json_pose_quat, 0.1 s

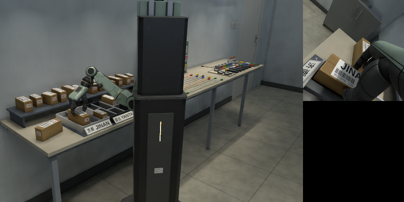R 213 445 23, 4 4 -100, -66 75 1, 34, tips 20 20 149, 19 91 150, 8 54 75, -14 52 68. Base. Camera -1389 237 666, 93 -14 -34, -14 -99 3
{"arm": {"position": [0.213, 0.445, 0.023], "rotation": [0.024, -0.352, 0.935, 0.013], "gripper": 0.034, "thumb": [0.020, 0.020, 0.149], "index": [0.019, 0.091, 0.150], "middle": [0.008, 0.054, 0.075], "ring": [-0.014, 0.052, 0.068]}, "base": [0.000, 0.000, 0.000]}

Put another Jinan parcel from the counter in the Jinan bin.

{"arm": {"position": [0.212, 0.445, 0.010], "rotation": [0.019, -0.352, 0.936, 0.013], "gripper": 0.019, "thumb": [0.020, 0.029, 0.148], "index": [0.021, 0.081, 0.149], "middle": [0.008, 0.053, 0.076], "ring": [-0.013, 0.051, 0.068]}}
